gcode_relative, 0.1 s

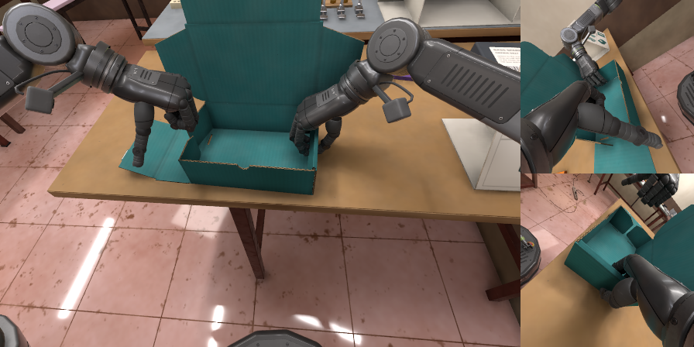R 539 81 808, 0 -1 -100, -29 96 -1, 10, tips 16 37 123, 21 62 125, 5 61 125, -12 59 120, -28 59 109. L 432 290 890, 5 -14 -99, -36 92 -15, 51, tips 73 25 102, 20 -41 64, 5 -40 64, -10 -37 58, -22 -37 56. Base. Head 21 41. Camera 187 33 1203, 53 27 -80, 35 -93 -8

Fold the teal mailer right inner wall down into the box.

T1 G91 G1 X0.0 Y0.0 Z0.0 A0.0 B0.0 C0.0 S0.5
T2 G91 G1 X1.0 Y-14.9 Z-1.4 A-0.5 B-0.1 C-1.1 S52.1
T2 M100 (thumb) -0.1 0.0 -1.4
